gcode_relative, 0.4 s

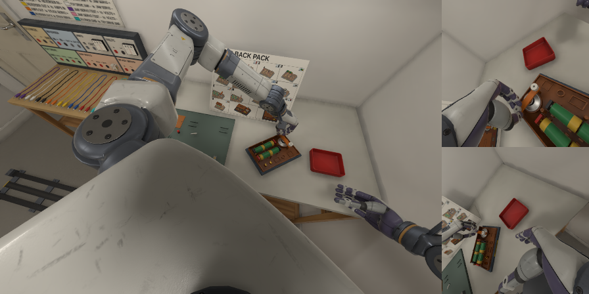R 443 -135 146, -18 89 -41, 79 -11 -60, 96, tips 15 -12 123, 21 106 124, 4 106 125, -13 107 122, -28 104 102. L 572 148 67, 0 0 -100, -79 61 0, 9, tips 15 -34 124, 23 -56 125, 6 -59 125, -10 -42 56, -22 -42 51. Base. Head 47 60. Camera 95 49 629, 33 36 -87, 74 -68 0

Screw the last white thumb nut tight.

T2 G91 G1 X0.2 Y0.4 Z1.1 A0.0 B-0.1 C-2.0 S0.0
